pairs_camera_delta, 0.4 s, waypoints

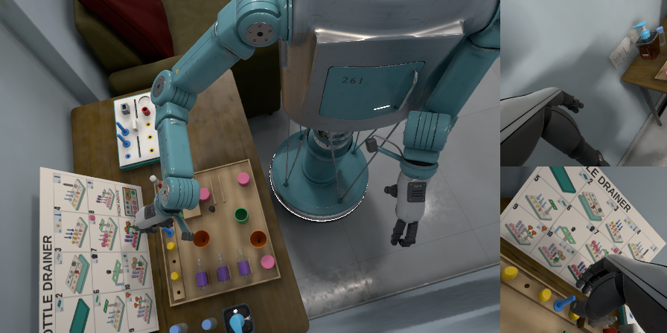R -239 161 887, 7 39 92, -99 13 2, 23, tips 15 28 124, 24 66 125, 6 66 126. L 318 108 737, 7 39 92, -1 -92 39, 96, tips 15 12 123, 21 -106 124, 4 -106 125. Base. Camera 1717, -7 -39 -92

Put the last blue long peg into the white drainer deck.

R: position x=+6 y=+26 z=+64 rotation rx=+0.1 ry=+0.4 rz=-0.2 grip=+1 thumb thumb_x=+0 thumb_y=+0 thumb_z=+0 index index_x=+0 index_y=-1 index_z=+0 middle middle_x=+0 middle_y=+0 middle_z=+0 | L: position x=+0 y=+0 z=+0 | base forward=+0 left=+0 turn_left=+0.0
